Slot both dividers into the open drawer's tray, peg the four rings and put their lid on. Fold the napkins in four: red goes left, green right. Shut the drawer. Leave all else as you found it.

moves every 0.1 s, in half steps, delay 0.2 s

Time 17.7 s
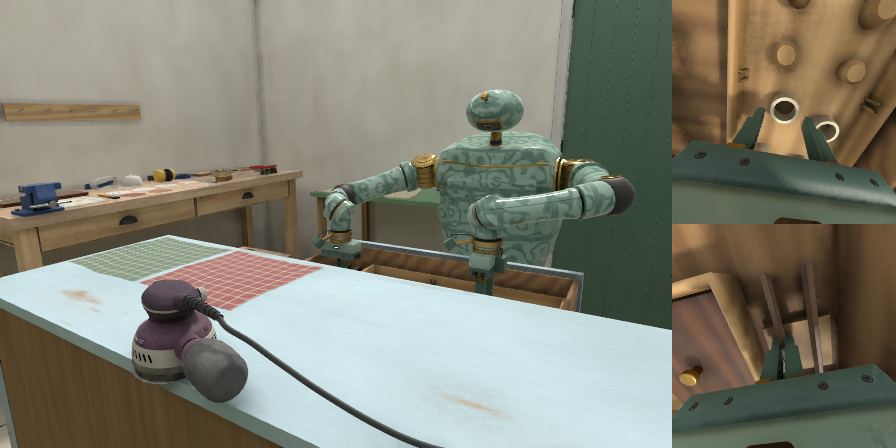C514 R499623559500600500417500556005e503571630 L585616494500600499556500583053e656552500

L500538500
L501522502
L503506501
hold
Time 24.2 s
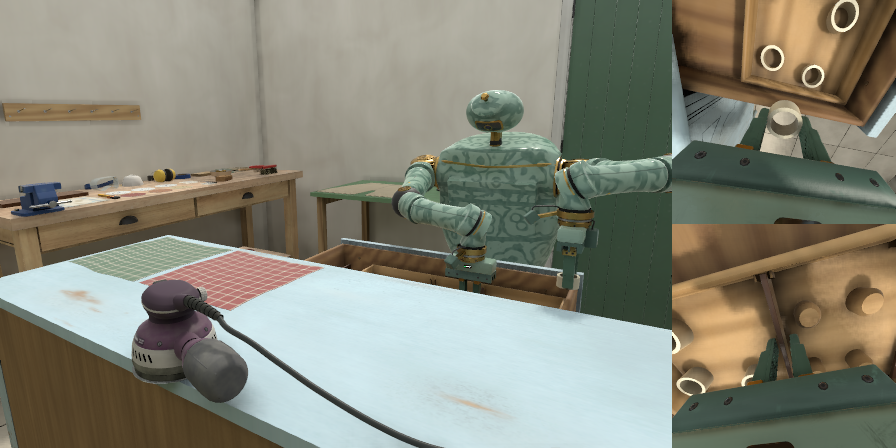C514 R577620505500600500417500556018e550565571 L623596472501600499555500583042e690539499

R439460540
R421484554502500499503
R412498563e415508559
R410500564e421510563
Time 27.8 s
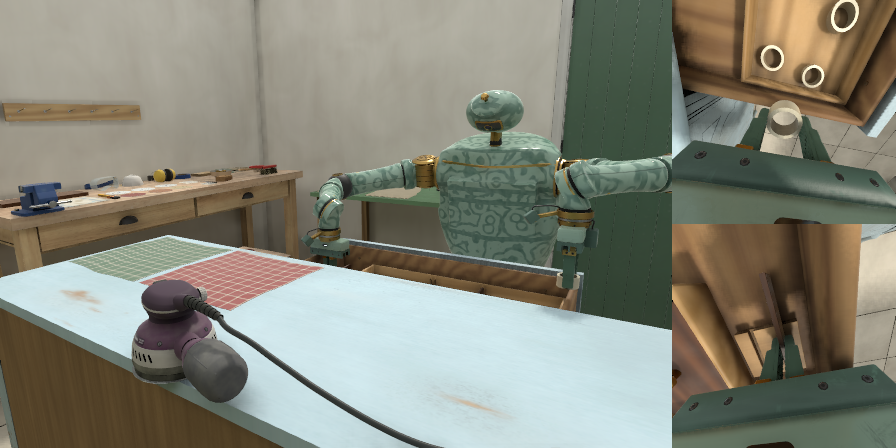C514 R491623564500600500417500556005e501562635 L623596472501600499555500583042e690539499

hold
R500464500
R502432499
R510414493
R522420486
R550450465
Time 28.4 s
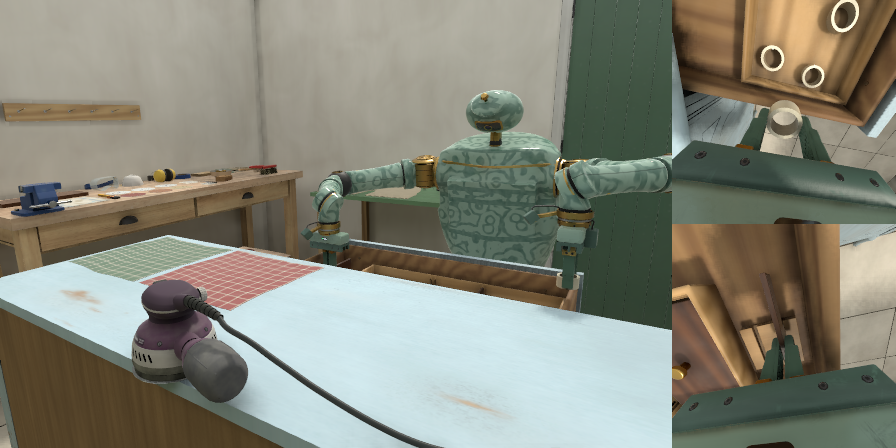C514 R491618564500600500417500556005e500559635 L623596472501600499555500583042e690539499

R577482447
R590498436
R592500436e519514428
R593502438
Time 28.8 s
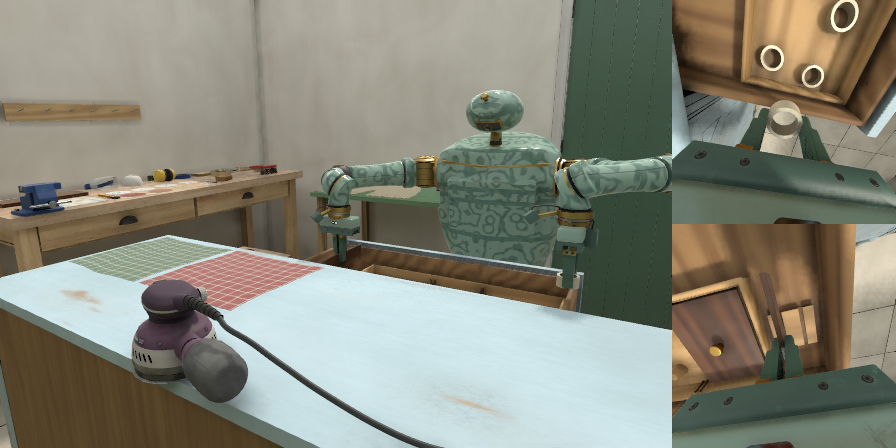C514 R501605557500600500417500556005e501555628 L623596472501600499555500583042e690539499

R593502438500500500500
R590502436
R590500436
R591500438
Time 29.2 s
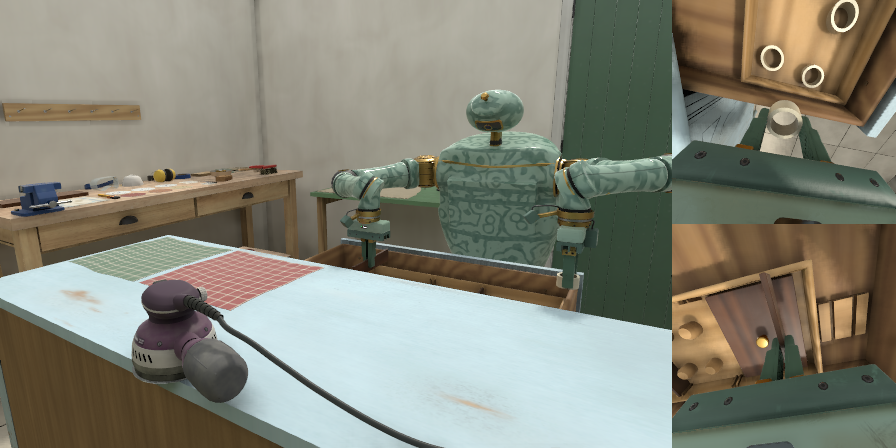C514 R521606543500600501417499556005e506557612 L623596472501600499555500583042e690539499

R589502439498500501500
R575508447
R559512461
R532508479
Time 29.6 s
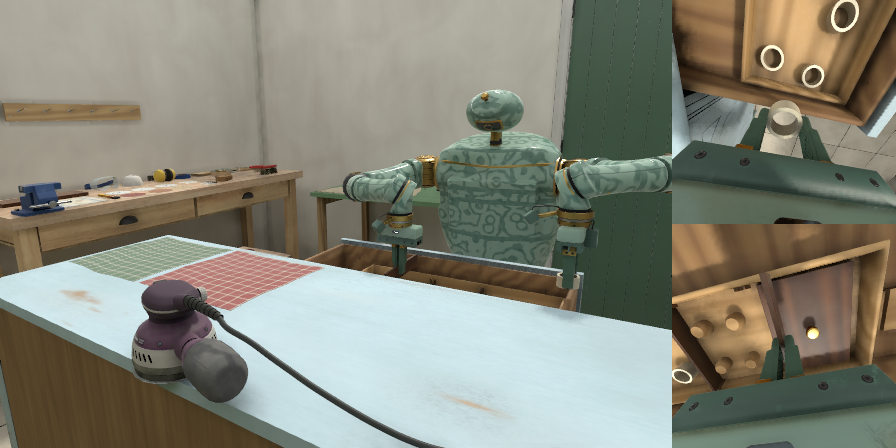C514 R540606529499600501417499556005e516557596 L623596472501600499555500583042e690539499

R510502493
hold
hold
R502500505492502506500
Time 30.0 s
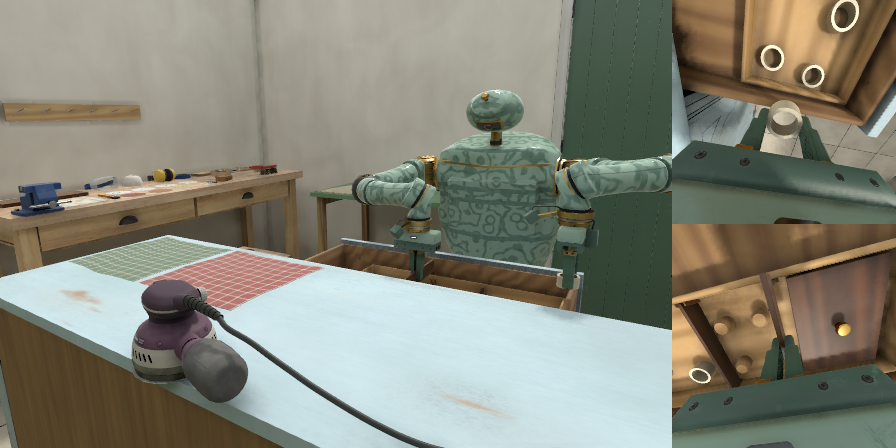C514 R547608524499600501417499556005e521558590 L623596472501600499555500583042e690539499

R504500509486502508500
R501500508490500507500
hold
R501506502
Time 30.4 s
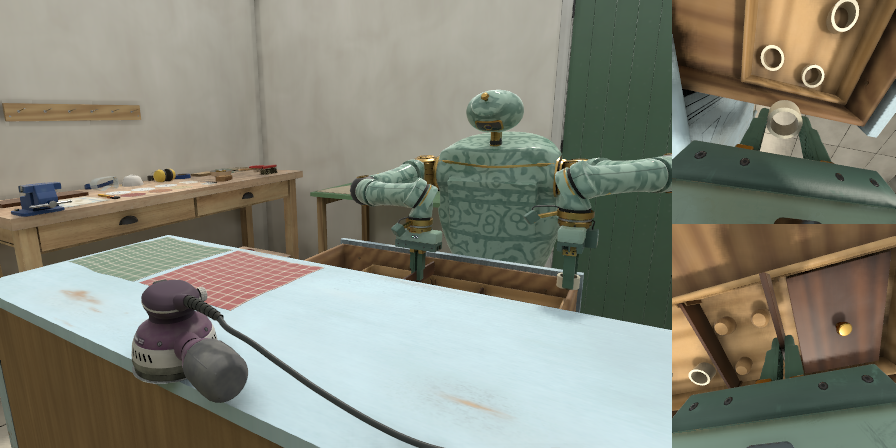C514 R548608524497600497418499557005e520560592 L623596472501600499555500583042e690539499

R501514502
R502516505
R505516507
R504518505
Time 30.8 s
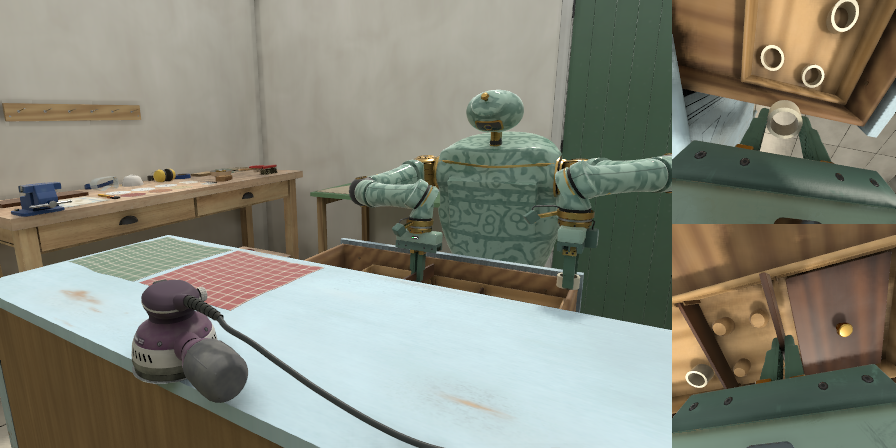C514 R548610525495600494418499557005e519561592 L623596472501600499555500583042e690539499

R502522504502500499500
R502530504507500495500
R501538502512500493500e512526493
R500540500508500494500
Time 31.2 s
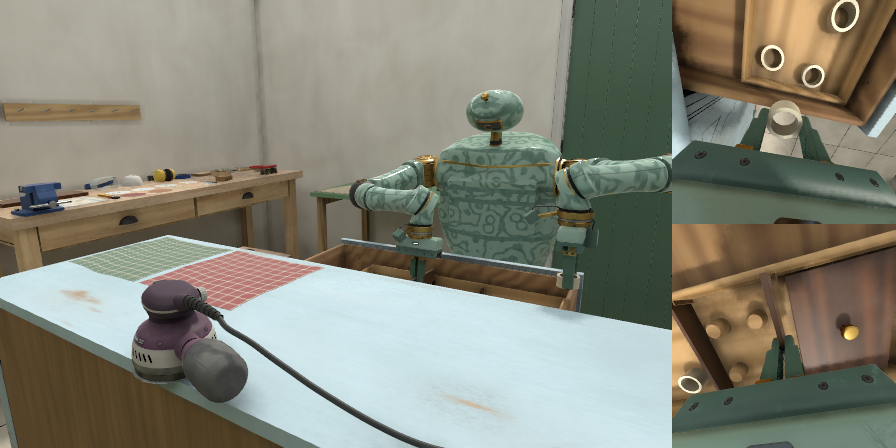C514 R548614525495600494418499557005e519563593 L623596472501600499555500583042e690539499

R500536500503500497500
R501520502
R501506502500500500500
hold
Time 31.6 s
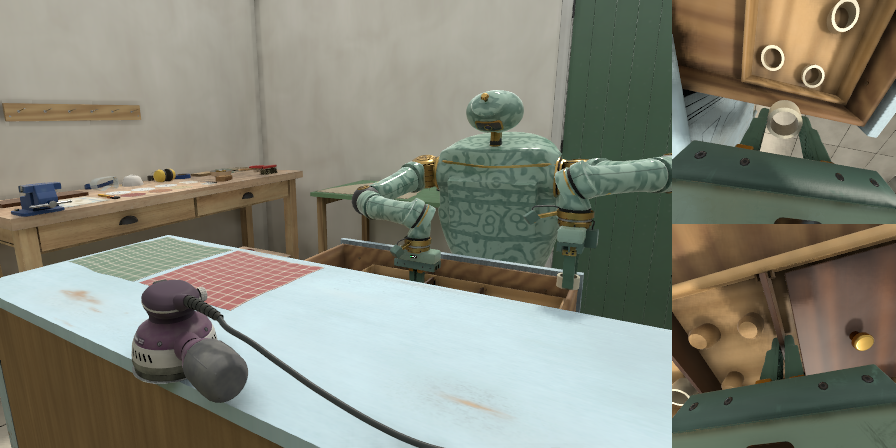C514 R548622525499600500418499557005e521568592 L623596472501600499555500583042e690539499

R500502500
R500502500500500500513
hold
hold
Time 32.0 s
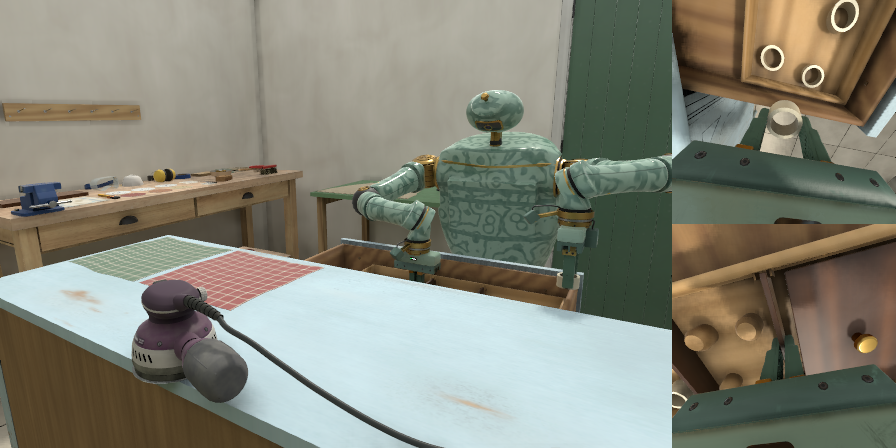C514 R548623525499600500418499557005e521568592 L623595472501600499555500583042e690539499

hold
R501492502
R501470502
R498444501 L497500503
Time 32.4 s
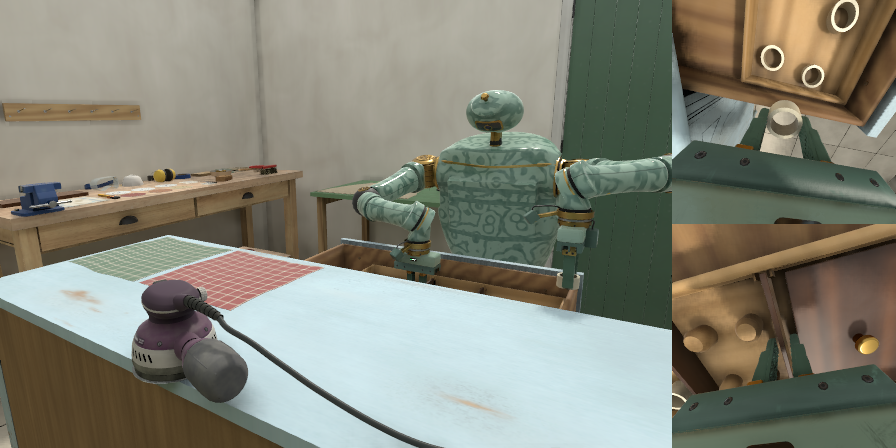C514 R548623525499600500418499557018e522569591 L623595472501600499555500583042e690539499

R492430508 L475504518
R481430517500500500506 L448512531
R456454535 L425516544
R437480551500500500511 L415520550
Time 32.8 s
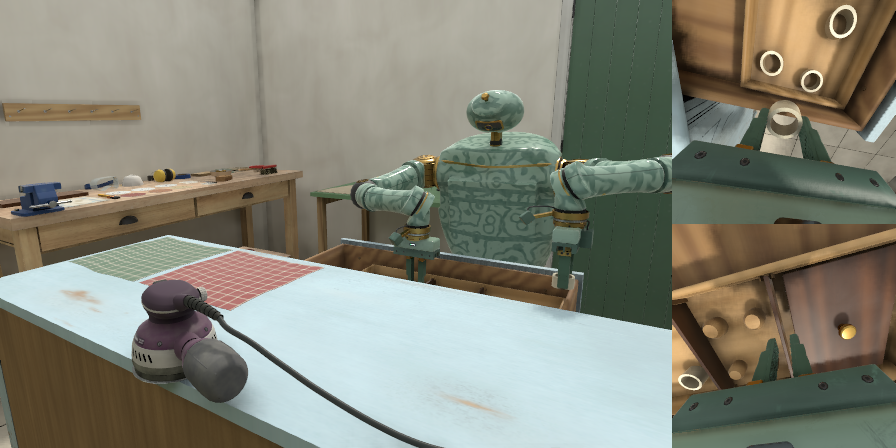C514 R547611526499600500418500557018e520563592 L619596474501600499555500583042e688540498

R426494561 L410520553
R424496562502500499515 L410520553
R424496562 L411520552
R424496562500500500505 L411520552
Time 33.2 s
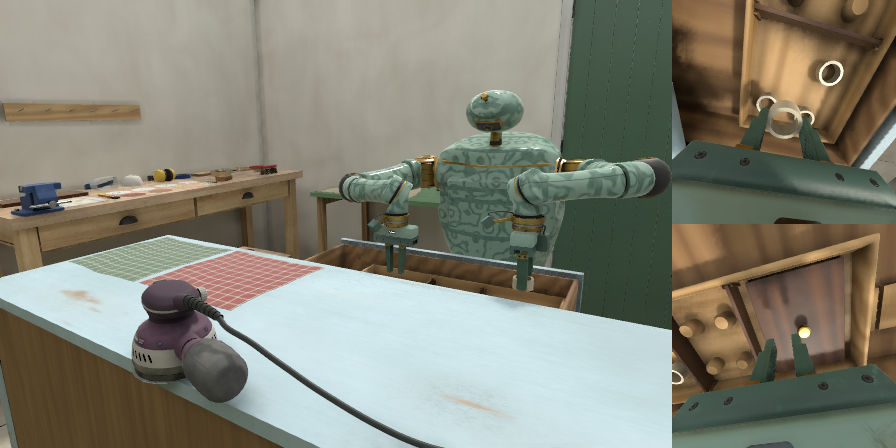C514 R535607535499600499418500557022e511559603 L603600483502600499555500583042e673542497

R424496562 L410520553
R428496560 L408520554
R441498550 L410520553
R457498536502500499500 L410520553
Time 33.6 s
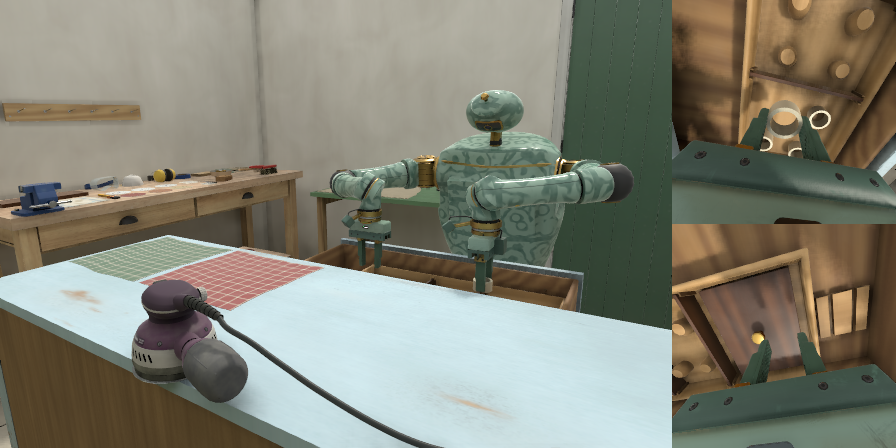C514 R519607548500600499418500557038e504557618 L584605494502600499555500583042e655545500

R478498520 L411522552
R494498507500500500503 L414522549
L432528539
L453532527
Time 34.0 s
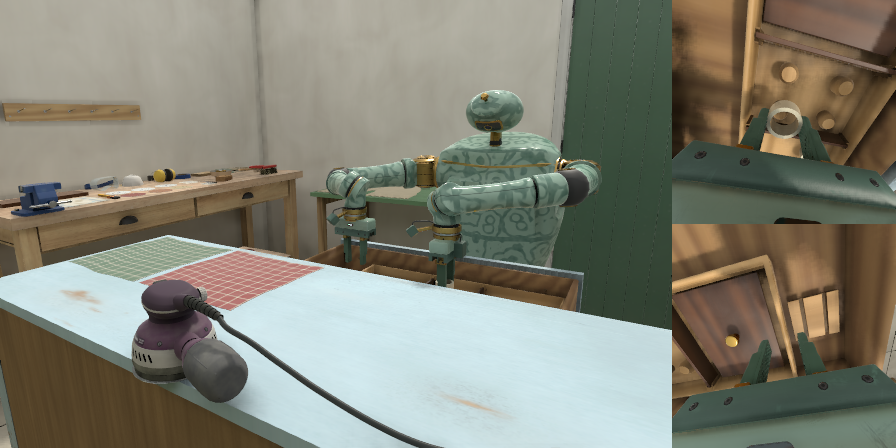C514 R510606556500600500418500557039e502556627 L562610506502600499555500583042e635548509

L477522512
L493508503
hold
hold
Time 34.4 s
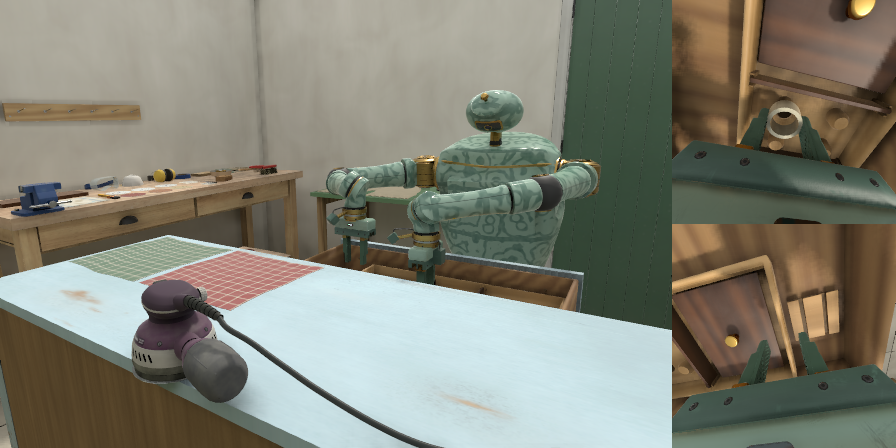C514 R510606556500600499418500557041e501556627 L553616511501600498556501583042e624552518

L504508500
L504520500
L504528500
L502530499
L500528500
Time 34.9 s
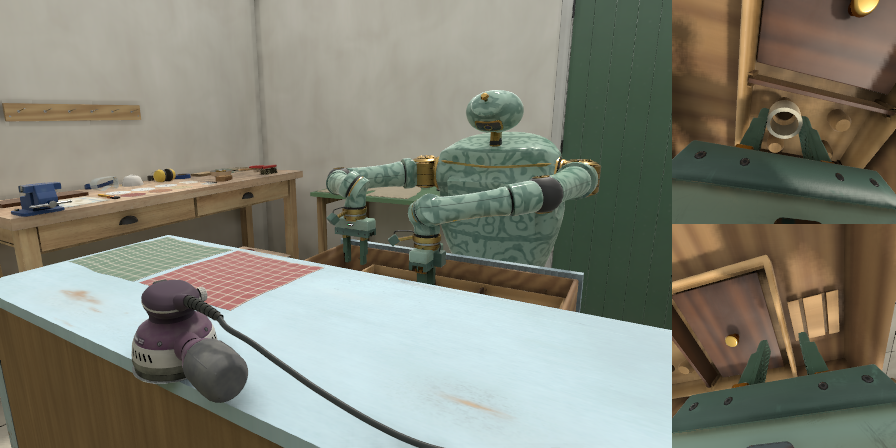C514 R510606556500600499418500557041e501556627 L554618511501600498556501583042e625554518

L501526502
L501516502
hold
hold
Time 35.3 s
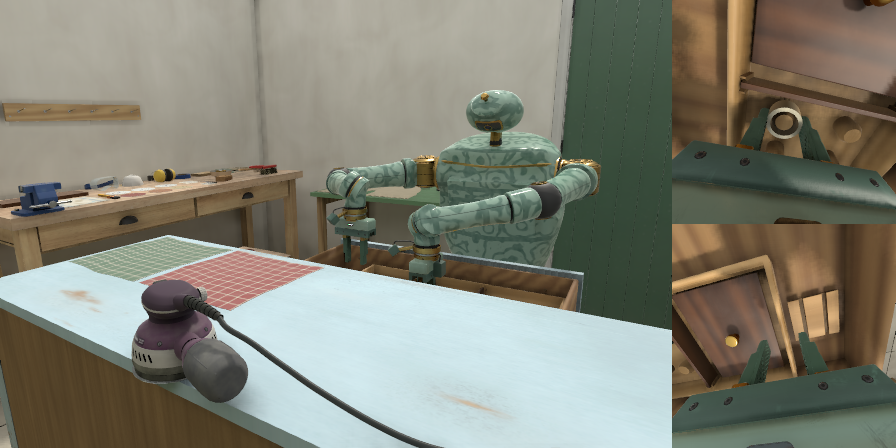C514 R510606556500600499418500557041e501556627 L554624511501600498556501583042e624558518

hold
L502498499500500500511
hold
hold
hold
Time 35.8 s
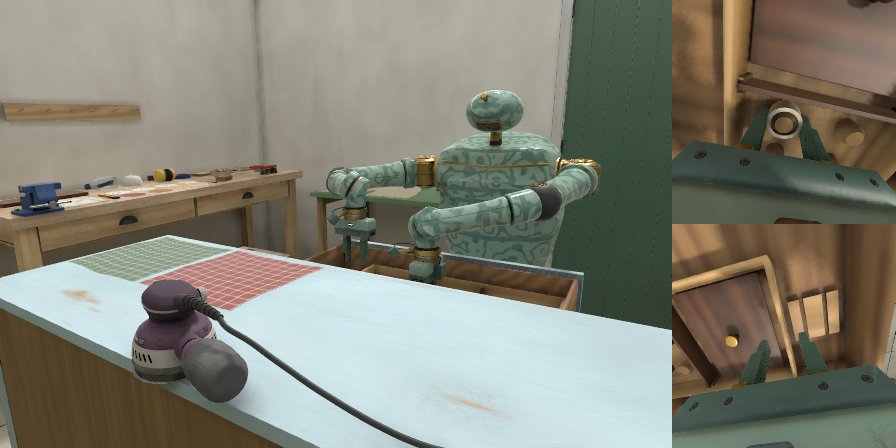C514 R510606556500600499418500557041e501556627 L554625511501600498556501583052e624558518

L501482502
L501452502
L517436499
L545444498
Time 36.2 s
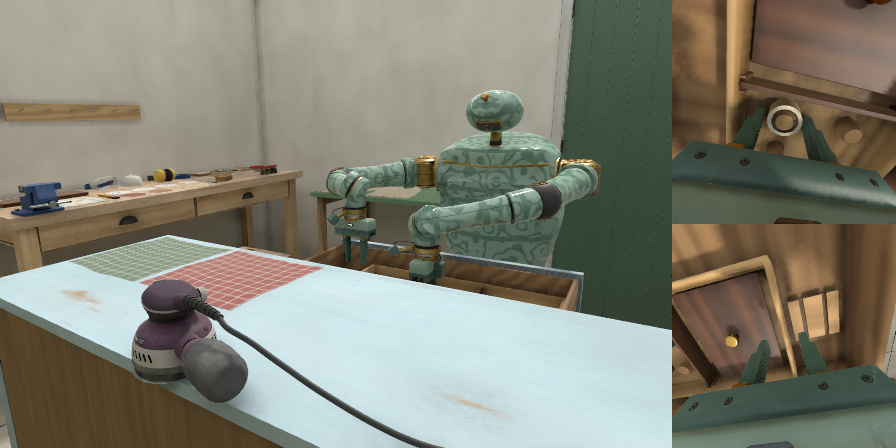C514 R510606556500600500418500557041e501556627 L554623511501600498556501583053e624557518

L573464492e574482444
L592484490e590494441
L603498490502500499500
L605500491
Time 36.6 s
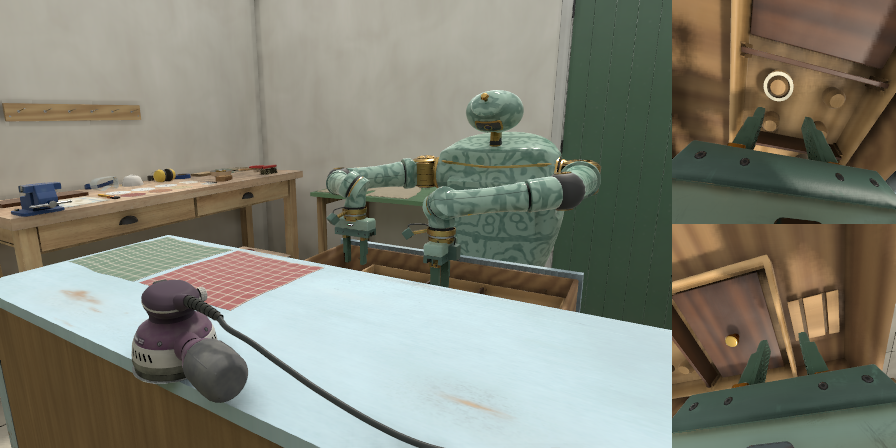C514 R510606556500600499418500557041e501556627 L565613510500600498556502583053e634550510

L606502493502500499500
L607502490
L594506491
L578512494
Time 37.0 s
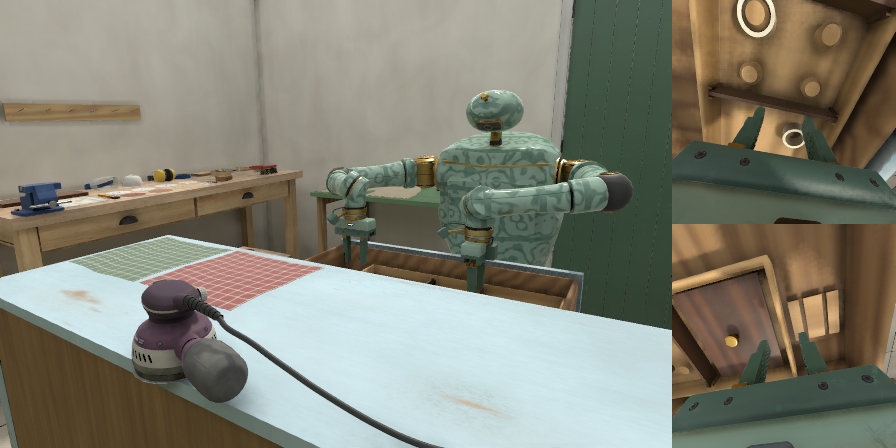C514 R510606556500600499418500557041e501556627 L586613508500600498556501583053e655550500

L551514497
L523508498
hold
hold
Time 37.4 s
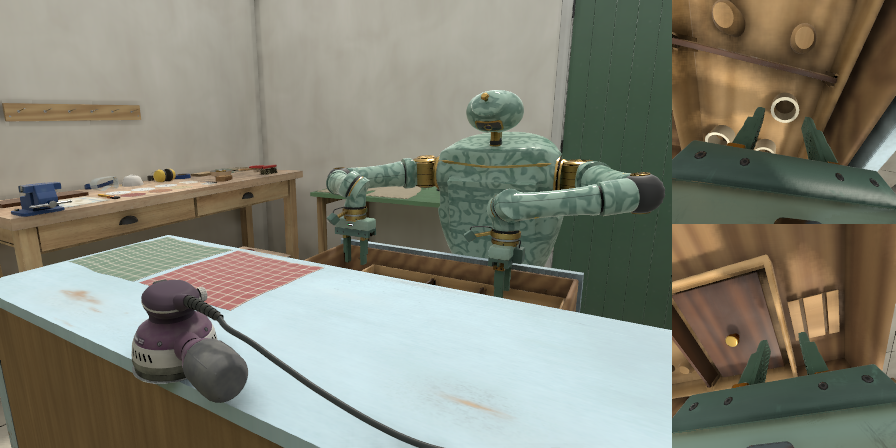C514 R510606556500600499418500557041e501556627 L600615507500600499556501583053e671550497

hold
L501522502
L500544504
L500550504
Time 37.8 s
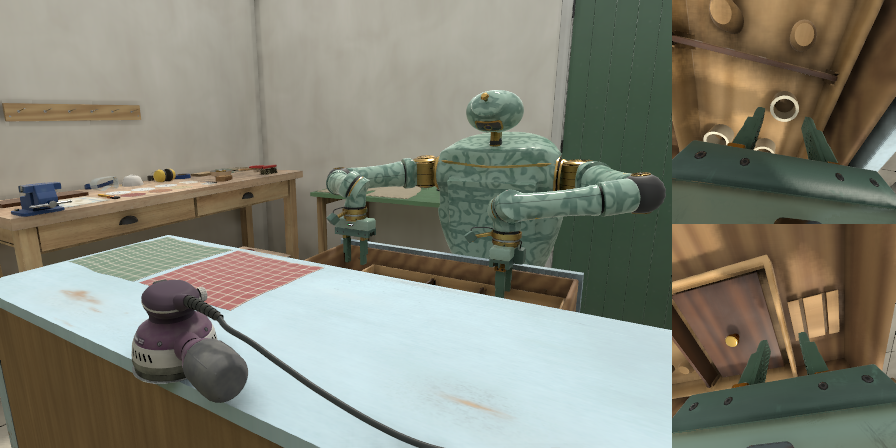C514 R510606556500600499418500557041e501556627 L600615507501600499556500583053e671551497

L501542502
L502524499
hold
hold
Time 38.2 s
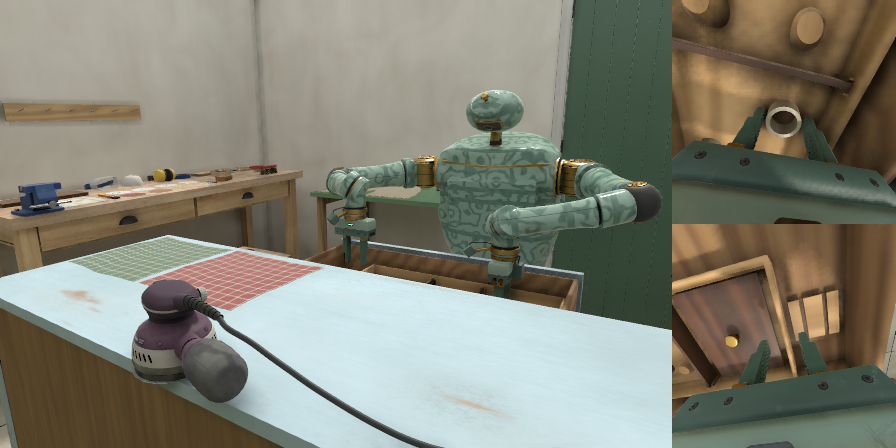C514 R510606556500600499418500557041e501556627 L601626507501600499556500583053e670556497

L501498502500500500460
L501498502500500500460
L501498502500500500460
L500498500500500500490
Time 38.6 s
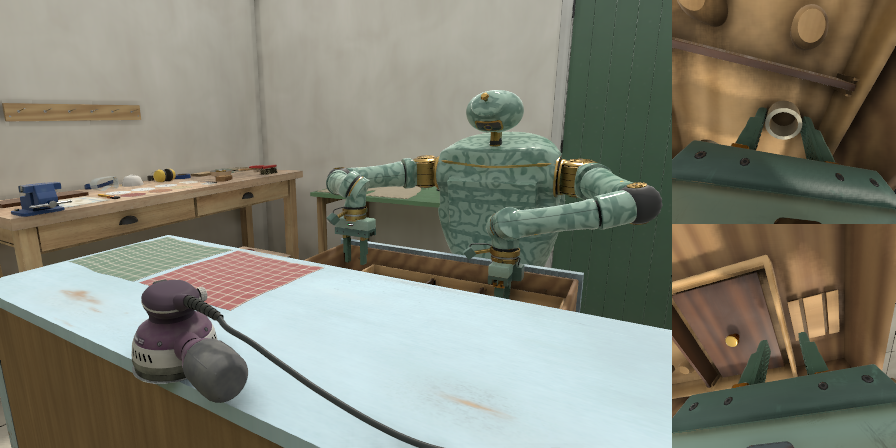C514 R510606556500600499418500557041e502556627 L600626507501600499556500583043e670557497

L500498500500500500490
L501498502500500500490
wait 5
L500470500
L499442503
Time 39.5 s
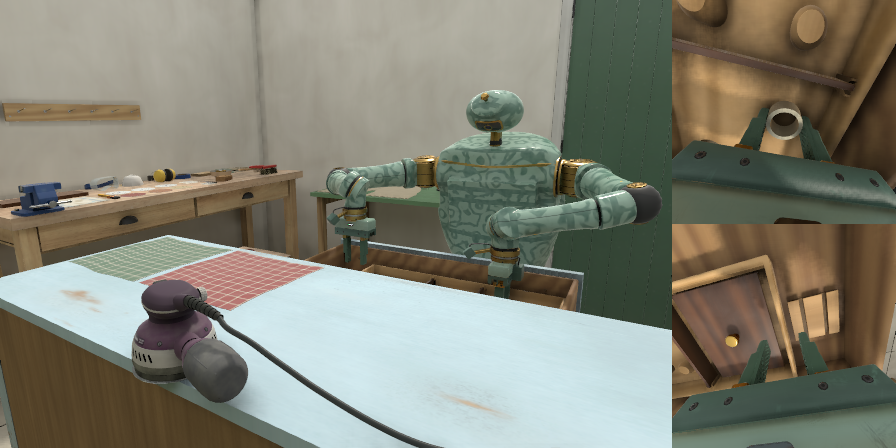C514 R510606556500600499418500557041e502556627 L600626507501600499556500583043e670556497

L486432513
L470442526499502498500
L447464539
L428486551498500501500
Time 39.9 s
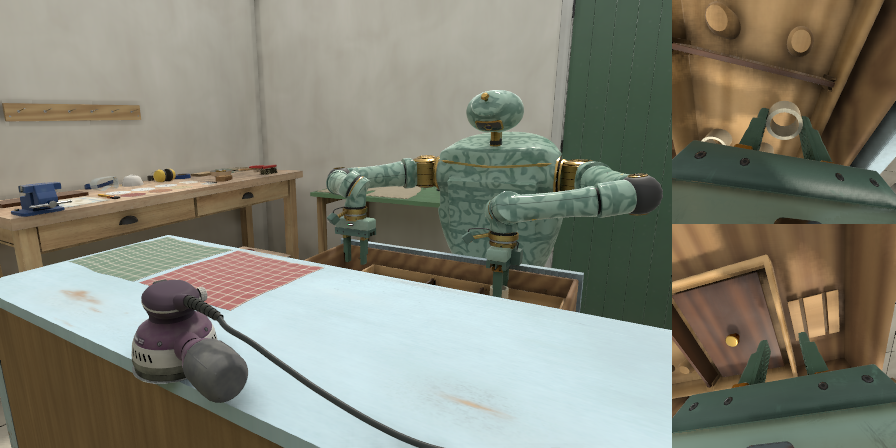C514 R510606556500600499418500557041e502556627 L598615509501600499556500583043e670551497

L420498557
L420500557
L420500557
L424500555
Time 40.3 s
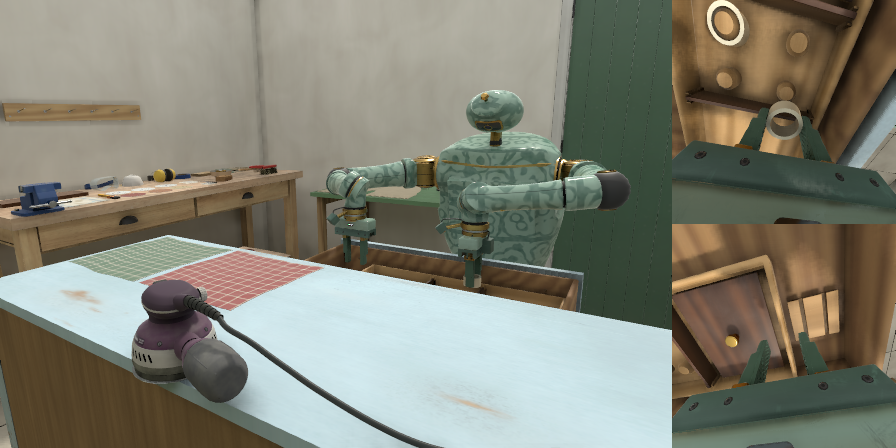C514 R510606556500600500418500557041e501556627 L583612519501600498556501583043e654549501

L439512544
L458522529499500503500
L480518513
L493506505
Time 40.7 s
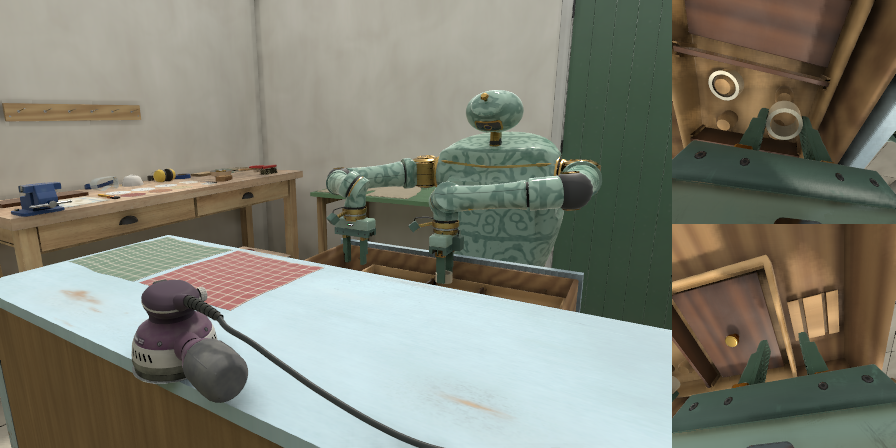C514 R510606556500600499418500557041e502556627 L569613529501600498556501583043e637550508

hold
hold
L499510498
L498522496
L499530498
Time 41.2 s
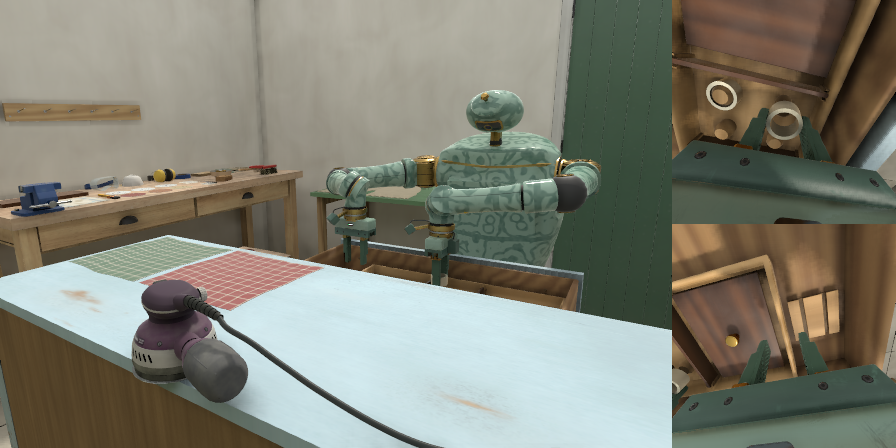C514 R510606556500600499418500557041e502556627 L566615530500600498556502583043e635552510

L500532500
L500534500e499528503
Re501506497 L500532500e499528503
L500520500
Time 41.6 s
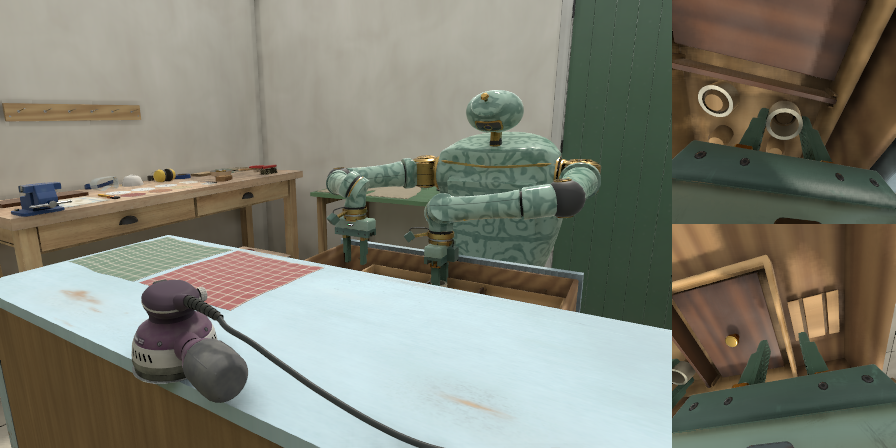C514 R510606556500600499418500557041e501556627 L566621530500600498556502583043e634555510

hold
hold
L503498501500500500510
hold
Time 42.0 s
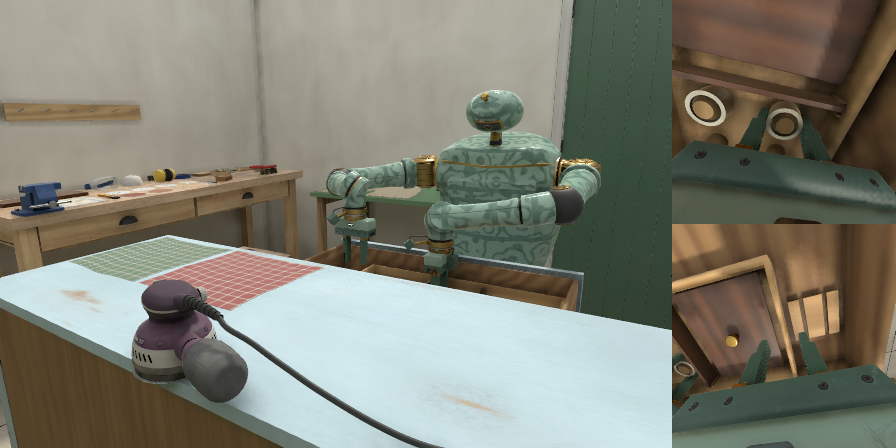C514 R510606556500600500418500557041e502557627 L566626530500600497556502583043e634559511

hold
hold
L500494500
L500468500
L502442499
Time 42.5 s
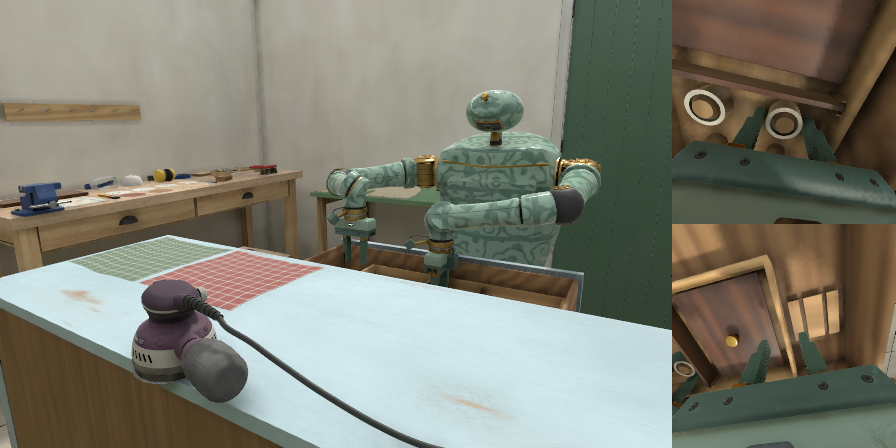C514 R510606556500600499418500557041e502557627 L566626530500600498556502583053e634559510

L515440480500492500500
L531454456500484500500
L545474432500476500500
L553490422500472500500
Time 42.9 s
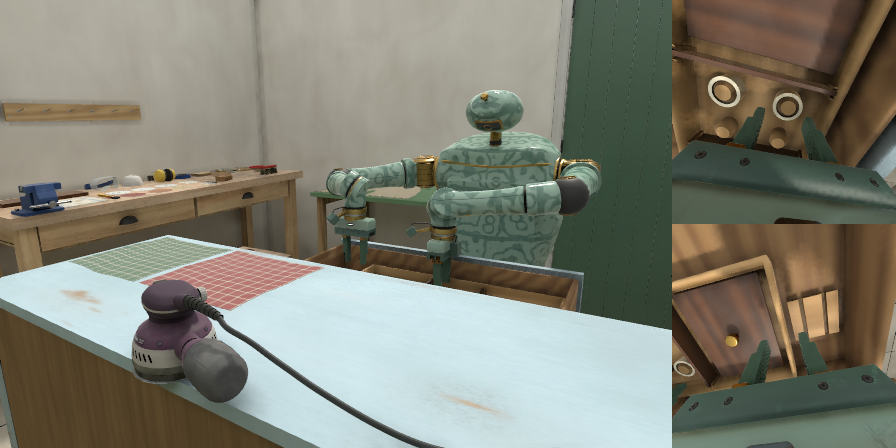C514 R510606556500600499418500557041e502557627 L568615527500600497553502585053e636553509

L557496416499470498500
L556498414499470498500
L556498414500470500500
L557498416500470500500
